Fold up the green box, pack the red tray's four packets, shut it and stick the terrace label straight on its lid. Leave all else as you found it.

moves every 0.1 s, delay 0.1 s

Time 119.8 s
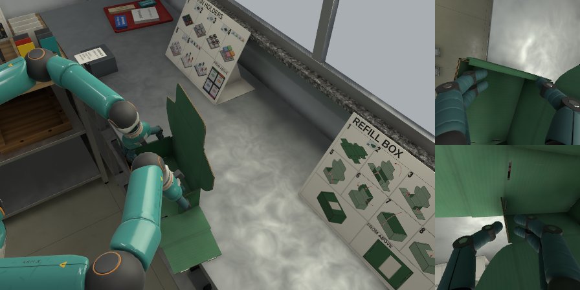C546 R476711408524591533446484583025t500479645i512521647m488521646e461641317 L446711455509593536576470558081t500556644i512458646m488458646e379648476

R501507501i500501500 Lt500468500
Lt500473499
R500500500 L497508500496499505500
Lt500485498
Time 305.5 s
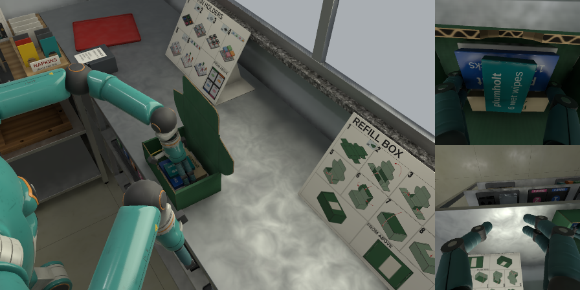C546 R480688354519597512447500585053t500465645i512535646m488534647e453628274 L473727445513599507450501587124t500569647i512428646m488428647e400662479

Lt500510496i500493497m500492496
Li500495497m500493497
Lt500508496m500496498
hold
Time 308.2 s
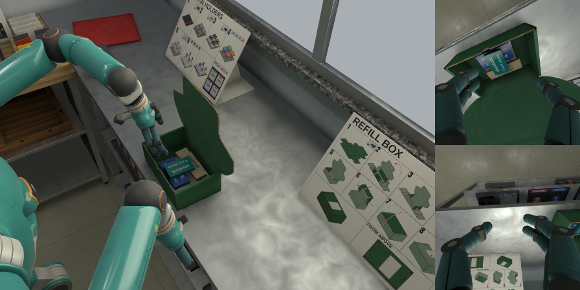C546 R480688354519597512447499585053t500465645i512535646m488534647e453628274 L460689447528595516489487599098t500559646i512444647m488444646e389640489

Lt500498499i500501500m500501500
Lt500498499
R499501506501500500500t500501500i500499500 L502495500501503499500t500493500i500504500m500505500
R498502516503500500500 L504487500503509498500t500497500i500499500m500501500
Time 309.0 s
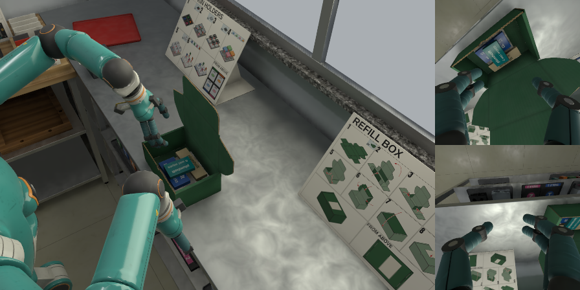C546 R478689367520596519447494585049t500467645i512533646m488532646e458624282 L463679447537591516512478597084t500551646i512450647m488452647e388636489

R493510561511500499500t500502501i500498501m500498501e519485547 L515452502519532492500t500490500i500511500m500511500
R496514559509500500500t500504500i500497500m500496500 L515453503520531493500t500493500i500510500m500505500
R501519557507500500500t500511498i500492499m500491499 L518459505519527493500t500495500i500510500m500511500
R507526553t500499500i500498500m500499500 L523470509516521494500t500492500i500505500m500505500
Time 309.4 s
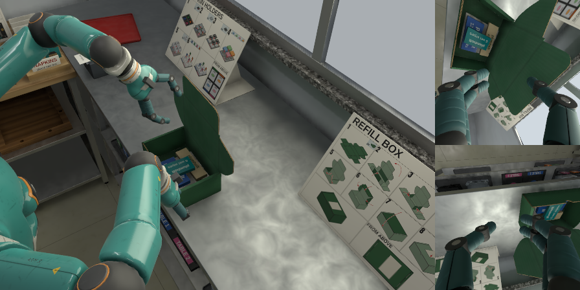C546 R476694392521592532447483583040t500472645i512530646m488528647e467618302 L470659448555582518549451572063t500542646i512461647m488461647e385627488

R510530545m500502501 L527486511511514497500t500495500i500504500m500505500
R510530534m500504501e510511540 L528501511t500495500m500503500
R508528522501500499500e507511527 L524512510501502499500t500497499i500504499m500503499
R507525514e505510519 L518515507t500492498i500507499m500507499
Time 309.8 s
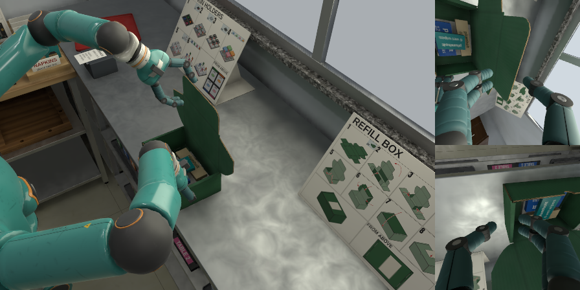C546 R479706412520592535448480583038t500472645i512527646m488527647e473621324 L481651452563576518560438551051t500535646i512467647m488467647e387626486

R506520509 L513514504t500498500i500501500m500501500
R504515506 L509511502
R503510503t500504500i500496500m500494499 L505507501t500496500i500504500m500504500
L502503501t500495500m500505500
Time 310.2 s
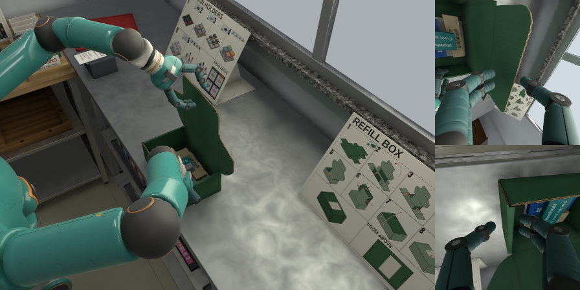C546 R481715416521591535447480583039t500471645i512527646m488527647e475625330 L487657454564575518560438551044t500531645i512471647m488470646e389629485

Rt500504500i500496500 Lt500495500
Rt500504500i500496500m500495500 Lt500496500i500505500m500505500
Rt500504500i500496500 Lt500495500i500505500m500505500
Rt500504500i500496500m500496500 Lt500495500
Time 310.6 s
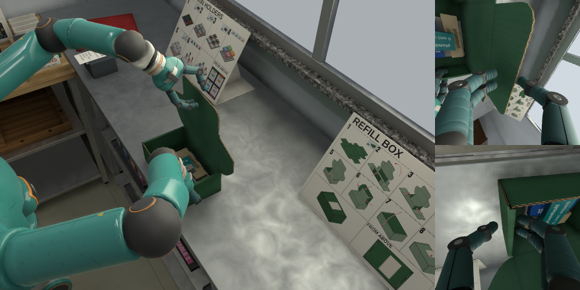C546 R482716417521591535447480583030t500476645i512523646m488522646e475626331 L488658455564575518559438551034t500526645i512476646m488475646e390630485

Rt500504500i500496500m500496500 Lt500495500i500505500m500505500
Rt500504500i500496500m500496500 Lt500495500i500505500m500505500
Rt500504500i500496500m500496500 Lt500495500i500505500
Rt500504500i500496500m500496500 Lt500495500i500505500m500505500
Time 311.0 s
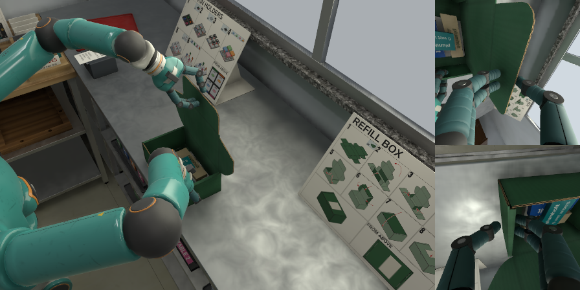C546 R482716417521591535447480583020t500481645i512518646m488517646e475626331 L488658455564575518559438551022t500520645i512481646m488481646e390630485

Rt500504500i500496500m500496500 Lt500496500i500505500m500505500
Rt500504500i500496500m500496500 Lt500495500i500505500
Rt500504500i500496500m500496500 Lt500495500i500505500m500505500
Rt500504500i500496500m500501500 Lt500495500i500505500m500505500
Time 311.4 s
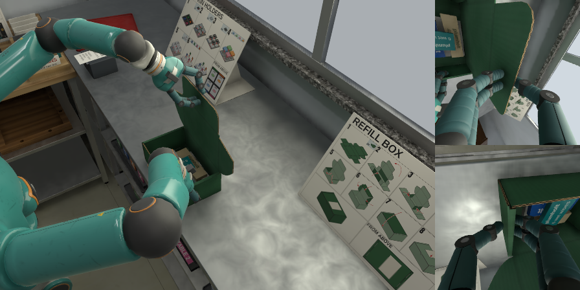C546 R482715417521591535447480583011t500485645i512514646m488513647e475626331 L488658455564575518559438551012t500515645i512487647m488486646e390630485

Rt500504500i500496500m500501500 Lt500501500i500500499m500505500
Rt500499500i500499500m500499500 L500501500t500496498i500504498m500503499
Rt500507497i500494498m500492498 Lt500487494i500510496m500508496
Rt500514493i500488495m500486495 Lt500479490i500515494m500513494
Rt500520489i500484492m500483492 Lt500479489i500516493m500515493
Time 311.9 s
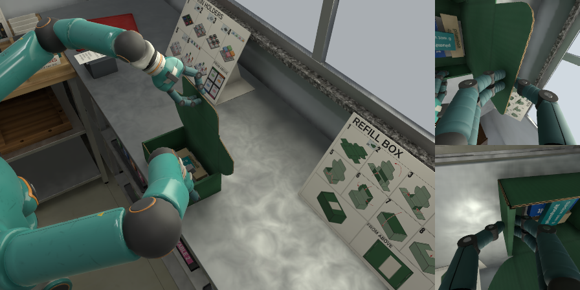C546 R482715417521591535447480583008t500487645i512512647m488513647e475626331 L488658454564575518560438551007t500513645i512489646m488489647e390630485

Rt500519490m500484493 Lt500482491i500516493m500515493
Ri500485493m500484493 Lm500516493
hold
Li500516493
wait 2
L497500498502499498500
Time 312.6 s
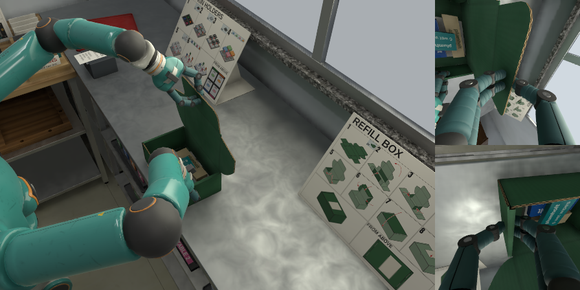C546 R482716417521591535447480583004t500489644i512510646m488511646e475626331 L488658454563576517560438551003t500509644i512490646m488489646e390630485

L493502496502499496500
L488504493503499494500
L486508492504499492500
L489514494507498489500e491504509
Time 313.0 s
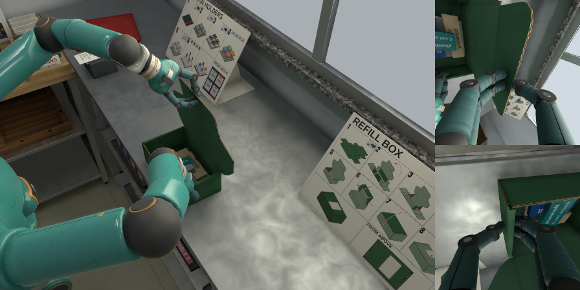C546 R482716417521591535447480583004t500489644i512510646m488511646e475626331 L485658453566572519557434550002t500509644i512491646m488490646e388630487

L493521496508498487500
L496527499508498487500
L499532501508498487500t500481490i500509496m500510496
L501533502507498488500i500506497
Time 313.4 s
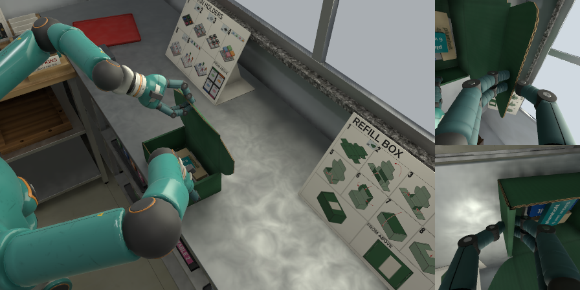C546 R482716417521591535447480583004t500489644i512510646m488511646e475626331 L481663450578556527542420543000t500511645i512497643m488494644e385633490

L501531502507498488500
L501529502507498488500
L502529502507498487500t500483492i500508496m500513494
L504528503508498486500
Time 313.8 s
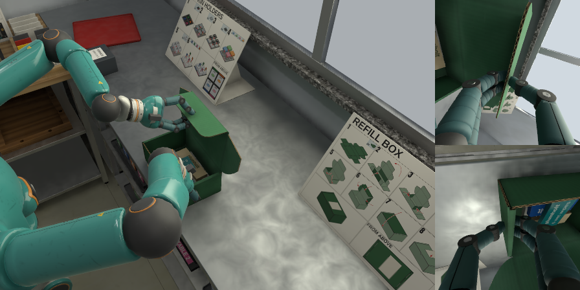C546 R482715417521591535447480583004t500489644i512510646m488511646e475626331 L482674451586537534525410535000t500508643i512495644m488491646e387643491

L505527504508499485500
L504522504506499488500t500485493m500516492
L503517503504499493500
L502513502502499497500
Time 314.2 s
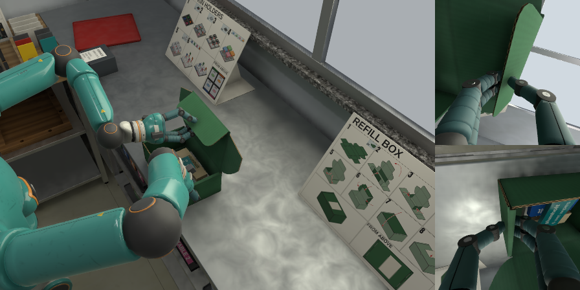C546 R482715417521591535447480583004t500489644i512510646m488511646e475626331 L484681452591514538504403524000t500508644i512494645m488489647e390655490

hold
hold
hold
L500500500500500500500
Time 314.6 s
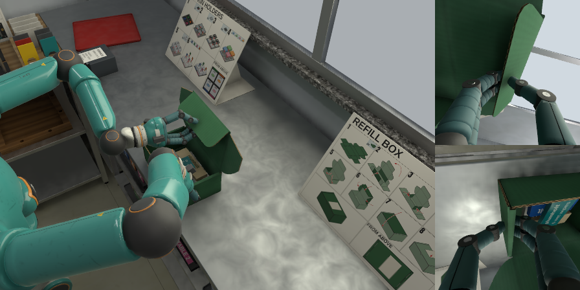C546 R482715417521591535447480583004t500489644i512510646m488511646e475626331 L484683452592508539500402521000t500509644i512494645m488489647e390657489

hold
hold
Lt500486493i500510494m500518491
L500500500500500500500
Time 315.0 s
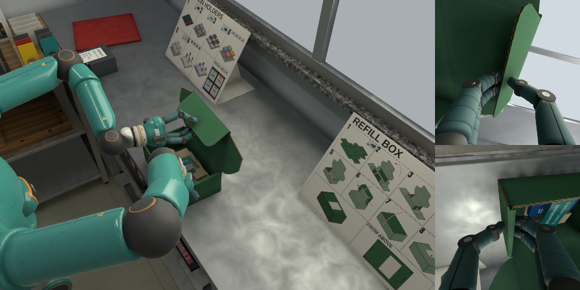C546 R482715417521591535447480583004t500489644i512510646m488511646e475626331 L484682452592507539499402521000t500508643i512494645m488489646e391657489

hold
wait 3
Lt500493497i500505498m500509496
Lt500501500i500501500m500501500
Lt500502500i500498500m500499500
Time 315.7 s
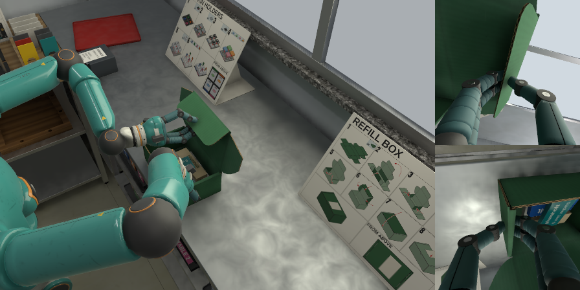C546 R482715417521591535447480583004t500489644i512510646m488511646e475626331 L484681452592506539498402520000t500508644i512494645m488490646e390657489

Lt500502500i500497500m500497500
Lt500503500i500496500m500496500
Lt500506501i500492501m500493500
Lt500508501i500491501
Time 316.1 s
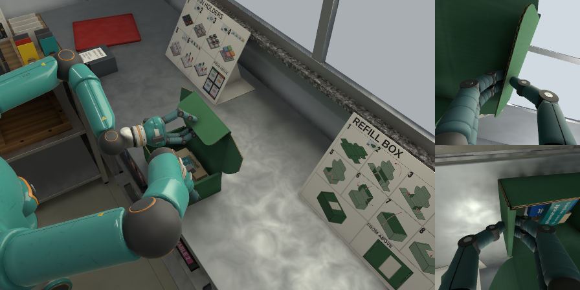C546 R482715417521591535447480583004t500489644i512510646m488511646e475626331 L484682452592507539499402520007t500512644i512491645m488487646e390657489

Lt500509501
Lt500507501i500495501
Lt500505501
L498503499499500502500t500505500i500496500m500497500
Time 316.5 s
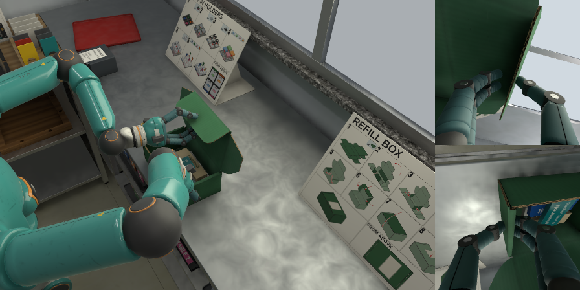C546 R482715417521591535447480583004t500489644i512510646m488511646e475626331 L484682452592507539499402521024t500523645i512483646m488482646e390657489

L493506498497500504500t500503500i500497500
L485504495495500506500t500506500i500493500m500493500
L477498491495500508500i500494500
R500499500t500509497i500492497m500491497 L471491490494501511500t500505499i500493500m500494500
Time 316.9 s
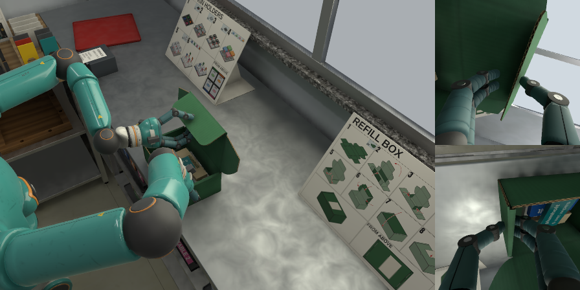C546 R482716417521591535447480583004t500489644i512510646m488511646e475626331 L479683450591515539505403525035t500530646i512478646m488477646e389656490

R500497499t500501500i500499500m500499500 L466488491491501515500m500496500
R498491497t500499500i500501500m500501500 L464486501485499517500t500501499
R496482494t500498500i500503500m500503500 L464485514477496517500t500499500
R496474491500496499500t500500499i500500499m500500499 L467485528469491515500t500497500e452475524
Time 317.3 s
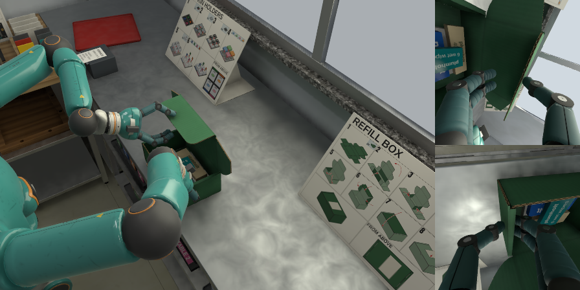C546 R481713416521591535448480583008t500488645i512512647m488513647e475625330 L465679449585541534525413541045t500534645i512473646m488473647e383649495

R499469488500490496500t500499499i500500499m500500499 L471487540464486512500t500496500
R505469486500481492500t500490500i500510500m500509500 L475490547467486511500t500496500
R512472487499472487500t500485501i500515500m500514500 L479495551474493512500
R515475489499468484500m500513500 L485498548484505511500t500498500
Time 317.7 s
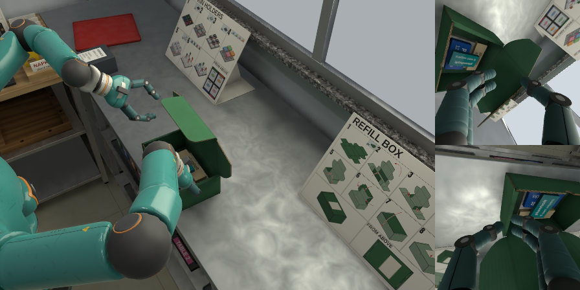C546 R482700411521589540430485570017t500482645i512516646m488517646e472621320 L452675466570569521528447580041t500531645i512472646m488472647e360641505

R515479490499469484500i500508500e493497475 L491502544494518508500
R516480491499470484500t500497500 L496506541500526505500
R517479490498469482500t500498500 L509507539498527502500
R518476490498467479500 L522506535493524501500
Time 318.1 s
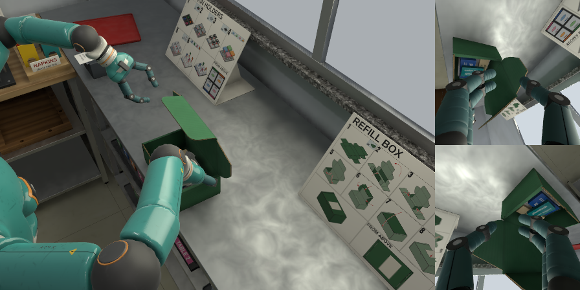C546 R489691407522585549405506532038t500472645i512527646m488527646e469620308 L449676485564577497554458573040t500529645i512472646m488472647e342640508

R520477490499466478500 L528506524490517501500
R522478493500467480500 L526503514491509501500
R526483502501473488500 L516502506495503501500
R529489512503480496500e507505512
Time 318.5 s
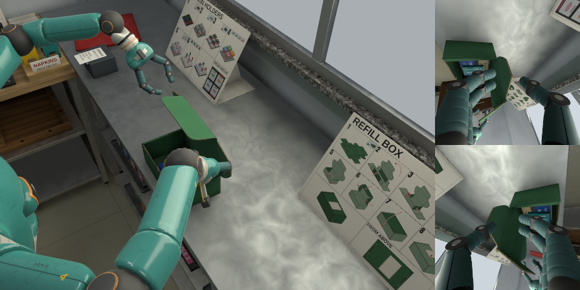C546 R497681403520579558407534485039t500471645i512527646m488527646e467622299 L460678493559576473570469565040t500529645i512472646m488472647e350646508

R526496518503487503500 L500500500500500500500
R521500517503493506500
R512502511502497505500 L500500500
hold
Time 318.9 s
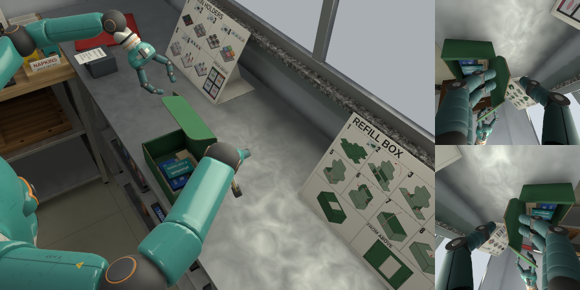C546 R507680410506577564409530471039t500471645i512527646m488527646e471626306 L460678493559576473570469565040t500529645i512472646m488472647e352647508

hold
hold
hold
hold
hold
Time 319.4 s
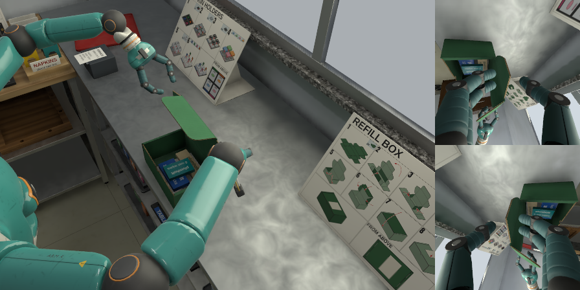C546 R508680411505577564409530471039t500471645i512527646m488527646e472626307 L461678493559576473570469565040t500529645i512472646m488472647e352647508

L500501500
hold
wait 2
R499503501t500502500i500499500m500499500 L502502498500500499500t500499500i500501500m500501500
R498507502501501500500t500505499i500497500m500496500 L504506496t500495499i500504499m500504499
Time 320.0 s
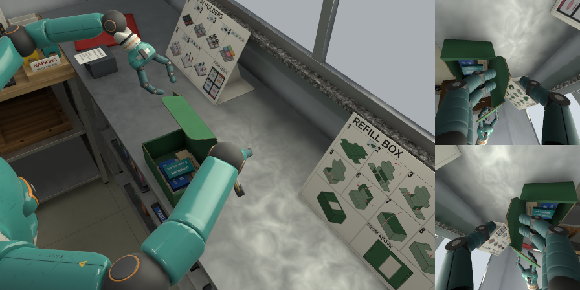C546 R508680411505577564409530471039t500471645i512527646m488527646e472626307 L461678493559576473570469565040t500529645i512472646m488472647e352647508

R496512504501501499500t500502500i500499500m500499500 L507511493501501499500t500499500i500501500m500501500
R496515506501501498500t500507498i500495499m500495499 L510514490501501498500t500494499i500505499m500505499e507502499
R497516509t500501500i500499500m500499500 L512516490t500499501i500501501m500501501e507505499
R500516510501501499500t500505499i500496499m500496499e503502509 L512515492t500496499i500503499m500504499e510507498
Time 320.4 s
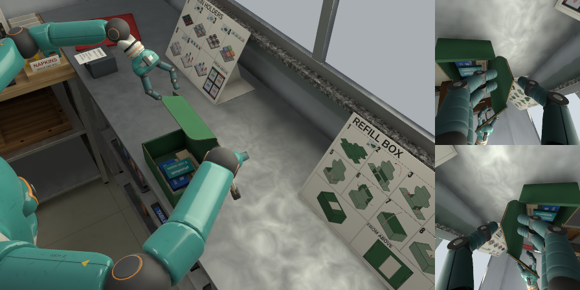C546 R506685413507576565409532473031t500476644i512524646m488524646e472627307 L464683490561575473570467564033t500525645i512476646m488475646e354649507

R501513509t500497502i500501501m500501501 L510513494t500501501i500499501m500499501e509507498
R501506507t500497501 L507507497e504504499
Li500499501e502503500
L501501500
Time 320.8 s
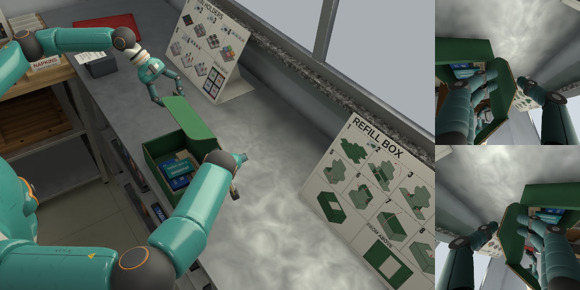C546 R506690416508575565409532474032t500475645i512524647m488524647e474628311 L468688488561575473570467564033t500525645i512475647m488476647e357651507

hold
Rt500504500i500496500m500495500 Lt500496500i500505500m500505500
Rt500505500i500495500 Lt500495500m500506500
Ri500495500m500494500 Lt500495500i500506500
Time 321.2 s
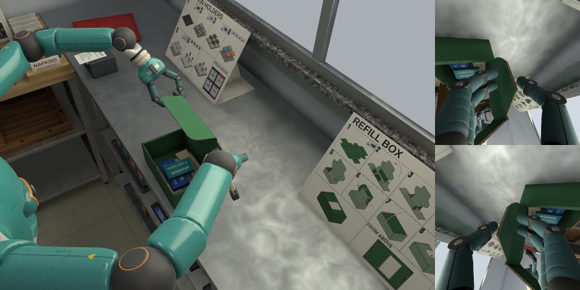C546 R506689416508575565409533474030t500476645i512523647m488522647e474629311 L468687488561575473569467564030t500524646i512477647m488477647e358651507

Rt500505500i500495500m500494500 Lt500495500i500506500m500506500
Rt500505500i500495500m500494500 Lt500495500i500506500m500506500
Rt500505500i500495500m500494500 Lt500495500i500506500m500506500
Rt500505500i500495500m500494500 Lt500495500i500506500m500506500
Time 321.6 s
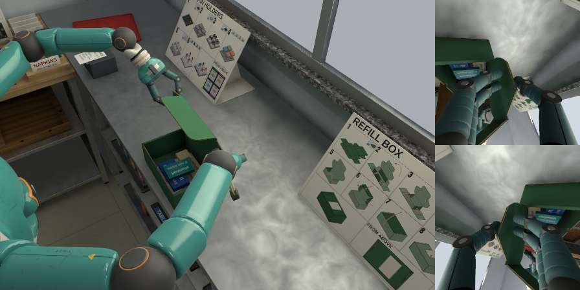C546 R506689416508575565409533474017t500482645i512517647m488516647e474629311 L468687488561575473569467564017t500518646i512484647m488484647e358651507

Rt500505500i500495500m500494500 Lt500495500i500506500m500506500
Rt500505500i500495500m500494500 Lt500495500i500506500m500506500
Rt500505500i500495500m500494500 Lt500495500i500506500m500506500
Rt500505500i500495500m500494500 Lt500495500i500506500m500506500
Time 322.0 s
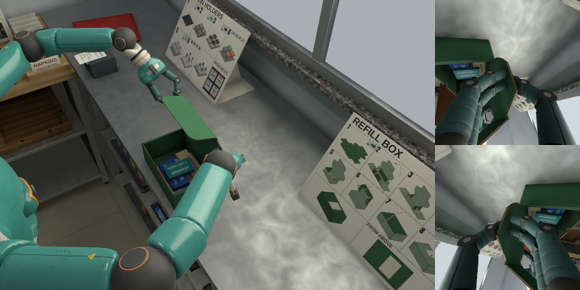C546 R506689416508575565409533474006t500487645i512512647m488509647e474629311 L468687488561575473569467564005t500512646i512490647m488490647e358651507

Rt500499500i500494500m500499500 Lt500499499i500502499m500503499
Rt500501500i500497500m500497499 Lt500493497i500506497m500506497
Rt500508497i500496498m500493497 Lt500486493i500510494m500511494
Rt500515493i500493496m500489495 Lt500482491i500513493m500513493
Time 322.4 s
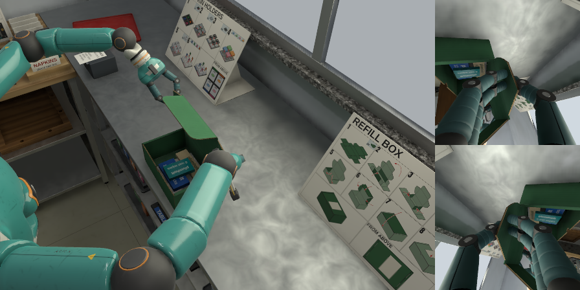C546 R506689416508575565409533474003t500487646i512508647m488507647e474629311 L468687487561575473570467564002t500511646i512492647m488492647e358651507

Rt500519491i500489494m500486493
Rt500517491i500488494m500485493 Li500513494m500513494
hold
hold
hold
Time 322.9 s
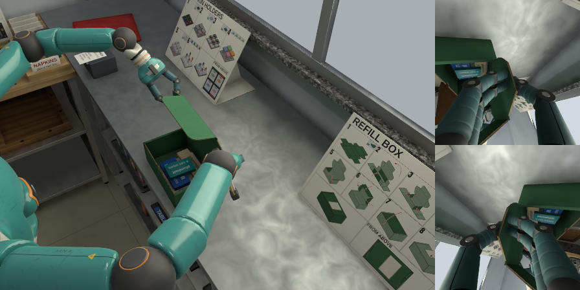C546 R506689416508575565409533474000t500491645i512507646m488506647e474629311 L468687487561575473570467564000t500509645i512493646m488493646e358651507

hold
hold
L499499501
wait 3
R497501498500504503500 L497500498498496501500
R492501497500510508500 L494500495494491503500
R486500496501517513500 L489500490488484506500
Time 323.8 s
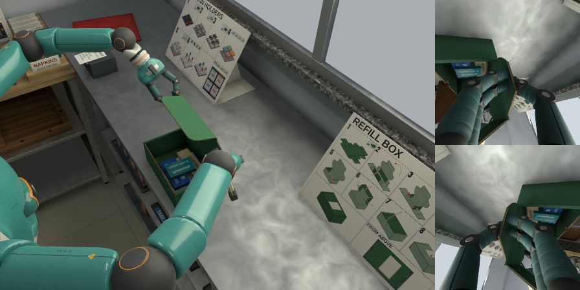C546 R505690416508575565407529477000t500491645i512507646m488506647e474629311 L467687487561575473567469567000t500509645i512493646m488493647e357651507

R481501496503522517500e494486495 L487501485483478507500
R478502498506524520500e493485493 L487502481479475505500
R477502501509524520500 L489503479478476502500i500510495
R481503503510519515500 L493504482482482499500
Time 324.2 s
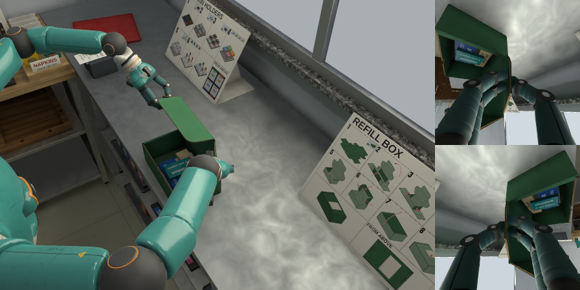C546 R498690414510574567401505510000t500492644i512506646m488506647e471624308 L462688481563573474543494590000t500509644i512495646m488493647e352649508

R487502504509513510500e495488501 L497501486487487497500
R490502505508510507500e496488504 L499502488490490496500
R490502505508509506500t500514494m500484492e498494504 L499502489490491496500
R489503505508509507500e501504498 L499502489490491496500
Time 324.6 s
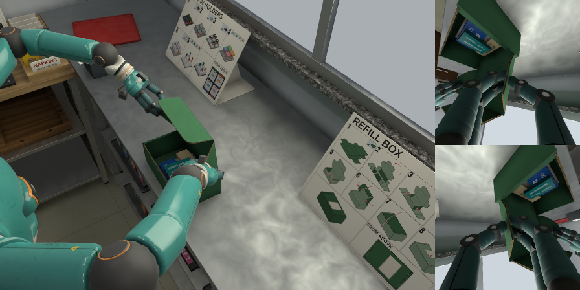C546 R493691415515567573405489530000t500492644i512507646m488506647e469619308 L460689476571566475525511596000t500508644i512494646m488493647e346649509

R489503505509508506500 L500502489490491495500
R489503507510508505500 L501502488491491494500t500486494i500512495m500514493
R491502507511509505500 L501502488491491493500e494512501
R491502506511510504500t500512494i500485493 L501501488491492492500e494520501
